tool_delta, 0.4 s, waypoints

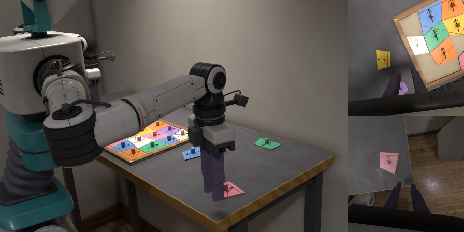R 52 456 792, 0 100 0, 37 0 -93, 32. L -336 456 1470, 0 100 0, 37 0 -93, 32. Base. Camera 515, -3 33 95, 100 8 0

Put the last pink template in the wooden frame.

R500500500500500500500 L500501500 B496500523
